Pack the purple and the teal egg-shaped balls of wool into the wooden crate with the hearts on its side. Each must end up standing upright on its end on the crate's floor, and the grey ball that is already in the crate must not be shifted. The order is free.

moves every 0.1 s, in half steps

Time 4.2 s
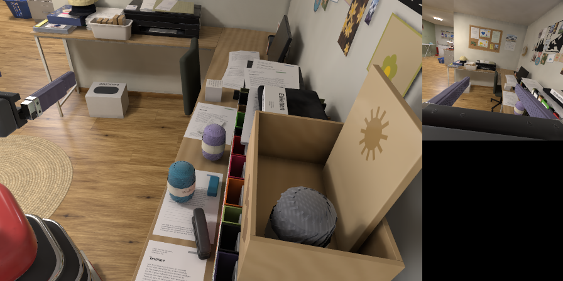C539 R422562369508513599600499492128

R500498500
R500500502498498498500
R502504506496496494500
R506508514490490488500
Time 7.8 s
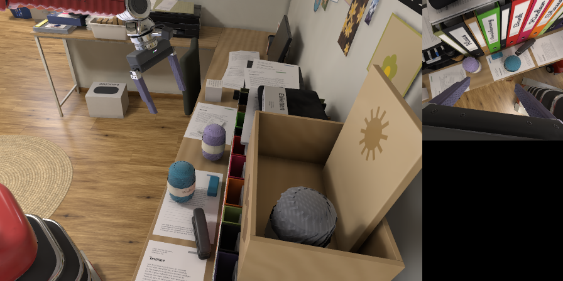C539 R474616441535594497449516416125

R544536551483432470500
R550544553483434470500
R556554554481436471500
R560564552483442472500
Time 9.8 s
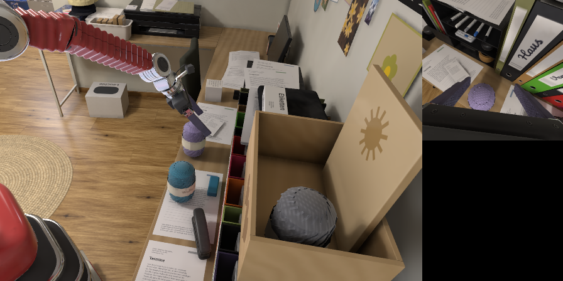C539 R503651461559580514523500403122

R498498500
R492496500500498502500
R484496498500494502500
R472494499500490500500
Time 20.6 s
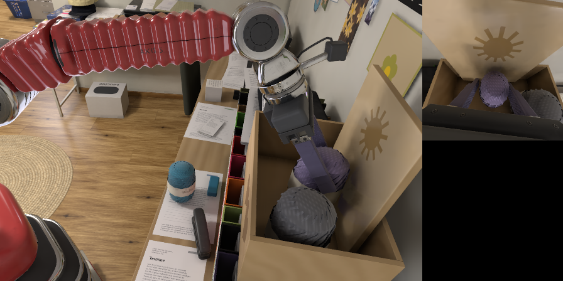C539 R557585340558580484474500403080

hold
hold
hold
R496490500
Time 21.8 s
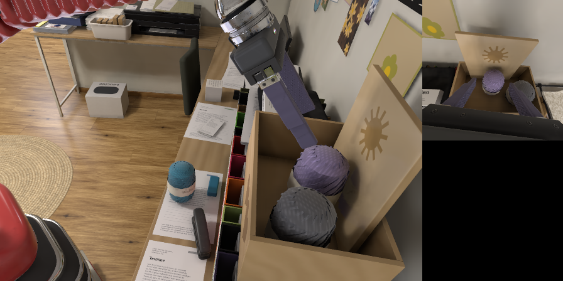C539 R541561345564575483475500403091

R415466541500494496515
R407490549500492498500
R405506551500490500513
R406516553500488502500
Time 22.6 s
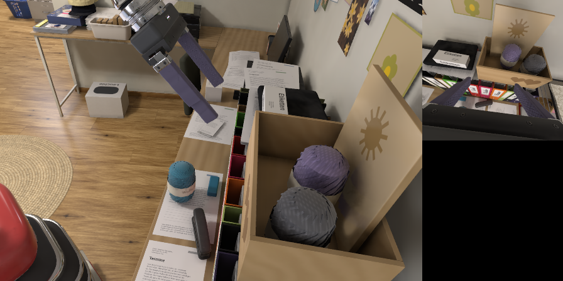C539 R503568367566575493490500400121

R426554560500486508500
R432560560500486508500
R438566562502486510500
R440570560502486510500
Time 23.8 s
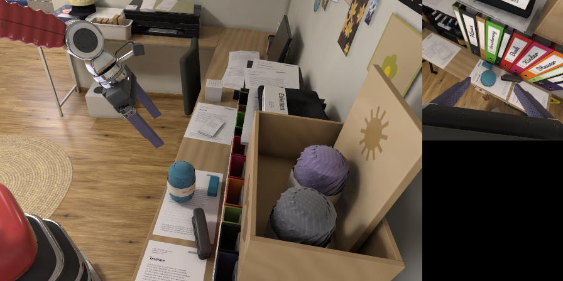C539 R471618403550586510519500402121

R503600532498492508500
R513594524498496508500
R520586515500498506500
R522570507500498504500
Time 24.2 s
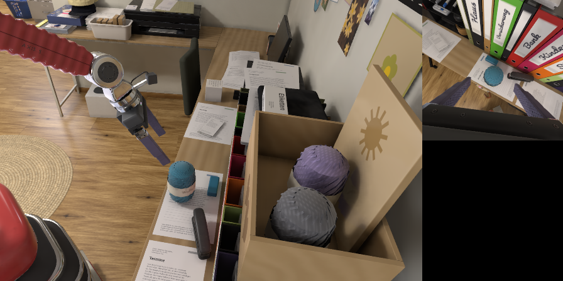C539 R474638407546588510522500402121

R520552505500498504500
R514532504
R508518502
R504508500500500500500
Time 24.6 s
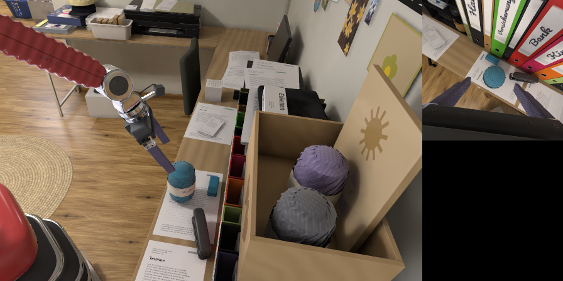C539 R477645408544589510523500403121

hold
hold
hold
R502504500
R508514500
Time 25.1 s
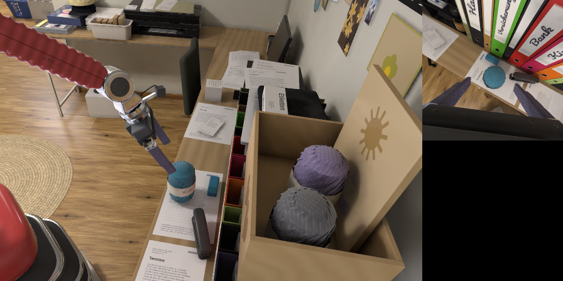C539 R477646408544589510523500403121

R518530497
R526544497500500500496
R530558497
R532564501500500500491
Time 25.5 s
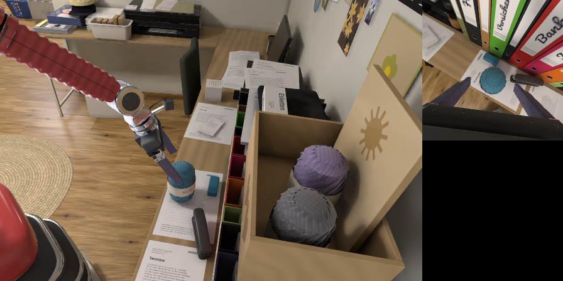C539 R483657408544589510523500403121

R532560503
R528552505502500498494
R518536503
R510520502500500500500
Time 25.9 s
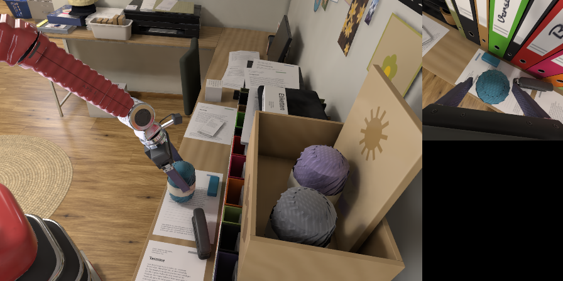C539 R488667409544589510523500403110

R504506500
hold
R500498500
R500498500500500500460
R500498500500500500460
R500498500500500500460
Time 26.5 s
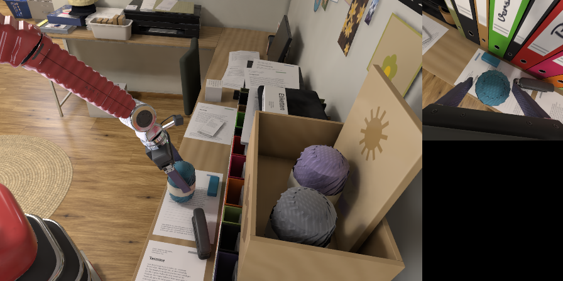C539 R489668409544589510523500403110

hold
hold
R500496498500500500460
R500496498500500500460
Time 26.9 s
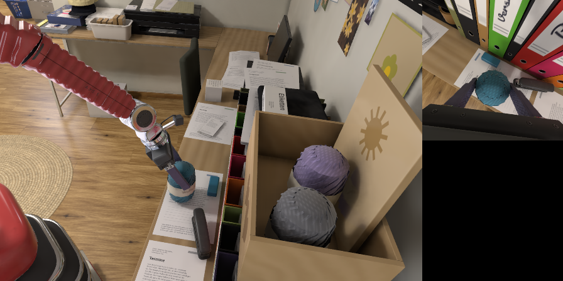C539 R489668409544589510523500403087

R500498500500500500460
R500498500500500498490
R498498500500500500490
R498498498500500500490
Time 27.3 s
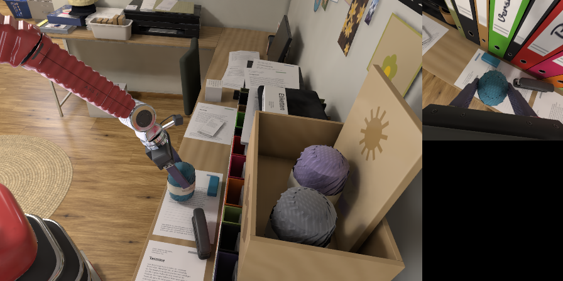C539 R489668409544589510523500403075

R500498498500500500490
R500498500500500500470
hold
hold
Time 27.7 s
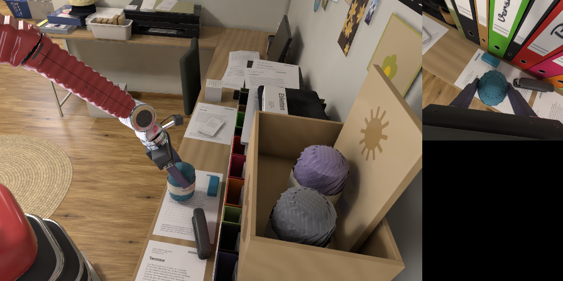C539 R489668409544589510523500403075

hold
hold
hold
hold
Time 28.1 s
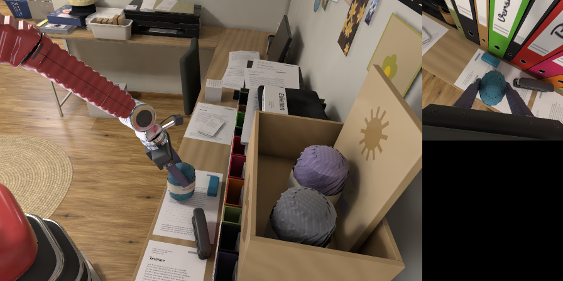C539 R489668409544589510523500403065

hold
hold
R500490500500500500496
R500480498500500500496
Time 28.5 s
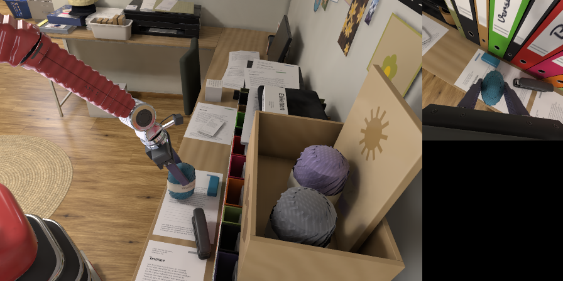C539 R489667409544589510523500403055

R500464498500500500496
R502446498500502500496
R502428496500502498496
R502414492500502498500
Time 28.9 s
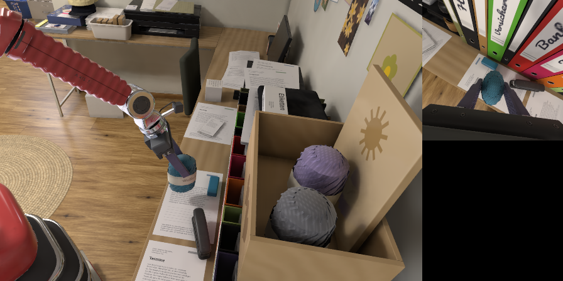C539 R489655408545589510522500402056

R504404486500506498496
R505398480500508498506
R505396474500510498506
R507392472500510496500
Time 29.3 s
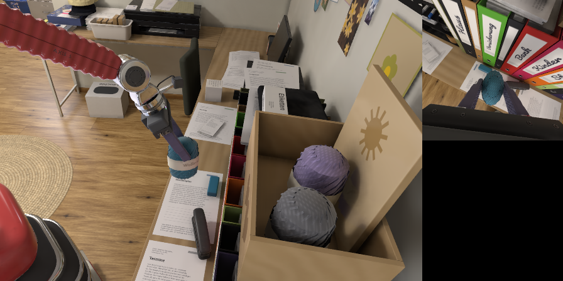C539 R490633404547588508516500401055

R507392470500512496500
R507392468500512496506
R507394466500512496500
R507394468500512496500
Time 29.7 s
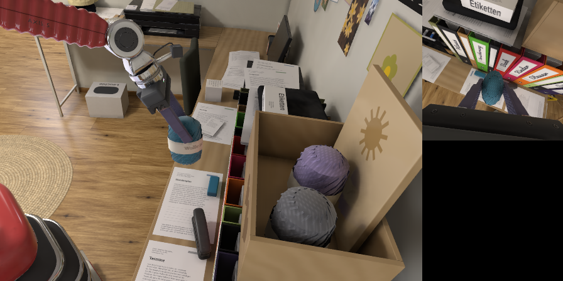C539 R491611397550587504507500400054

R507394468500512496506
R507392468500512496500
R507394466500512496500
R509394468500512496506
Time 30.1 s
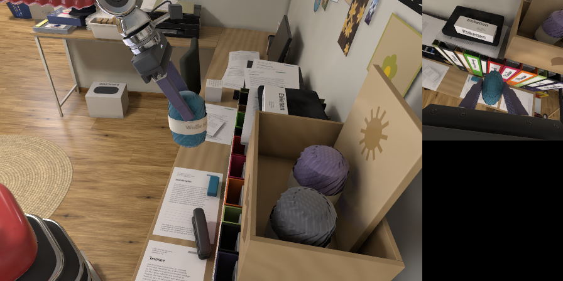C539 R492588390552585500499500400053

R507392468500512496500
R509394468498512494500
R513396466498512494500
R521400463498512494506
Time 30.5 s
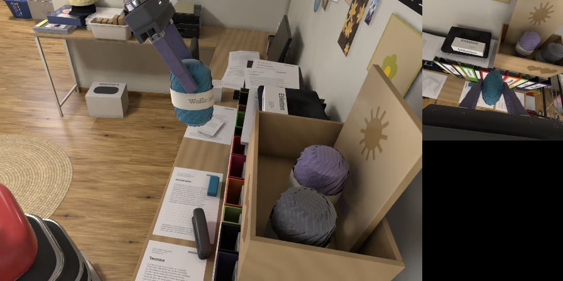C539 R495566383555583495490500400053

R535408459500512494500
R551420456500512492500
R565438454498512490500
R575452456496512490500
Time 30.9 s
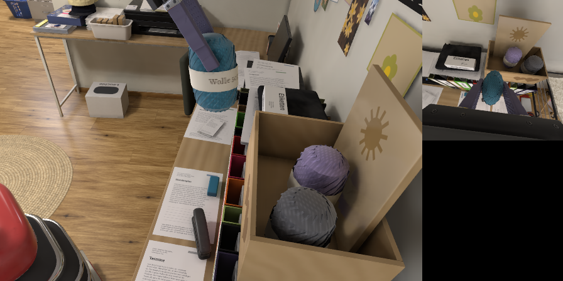C539 R506551374559580489482500402053

R583470458498510490506
R585482459498508490500
R585492463498506488500
R581498466498506490500
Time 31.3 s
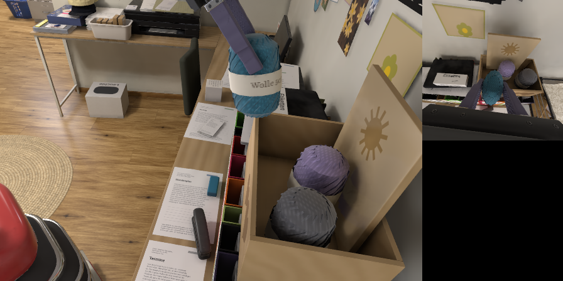C539 R524548366563576485476500403052

R569500472498506492500
R555500476498504492500
R538498485498502494506
R522498489498502496500
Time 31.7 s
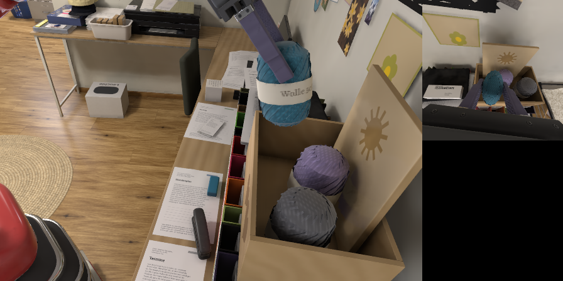C539 R534548361565574482473500404052

R510498496
R502496498
hold
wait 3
R502504498
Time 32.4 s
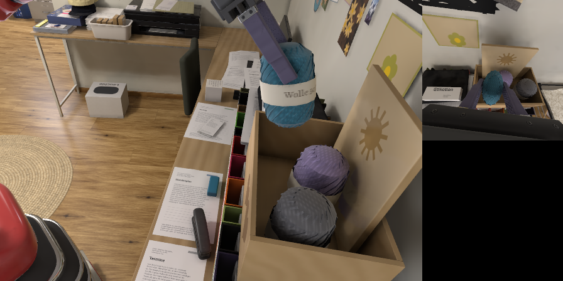C539 R535548361566573481473500404052

R504514498502502502500
R508528498502504506500
R512542496502504510500
R516560494504504512500
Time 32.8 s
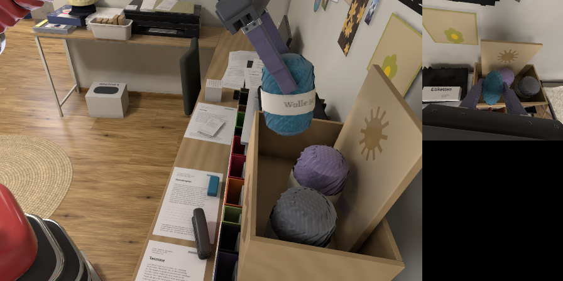C539 R537554361562576481471500404052

R516570494504506514500
R516578494504504516500
R516582496507502518500
R510576494507500518500
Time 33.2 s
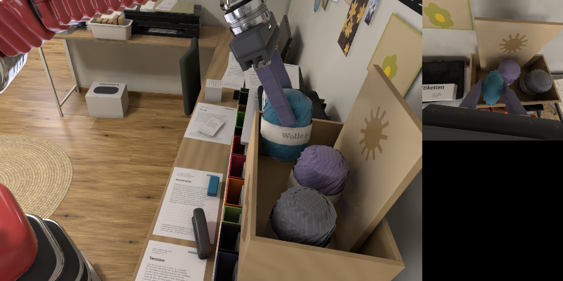C539 R541571359552583483468500405052

R506568496506500516500
R502554496504500512500
R502544498502500508500
R500528500502500506500
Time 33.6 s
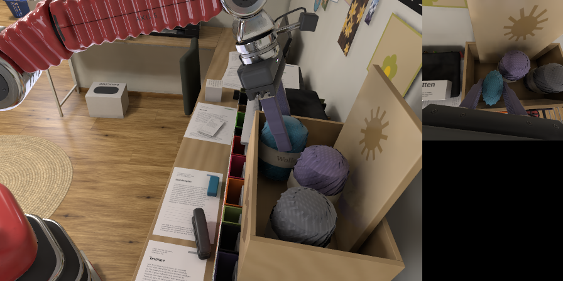C539 R542584359544588485468500405052

R500516500
R500508500
R500508500500500502506
hold
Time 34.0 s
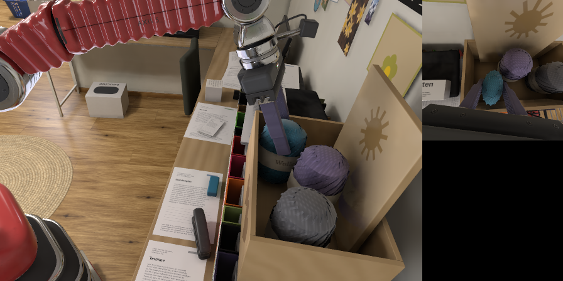C539 R542585359544589486468500405052

hold
hold
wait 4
R500502498500500500514
R500498498500500500539
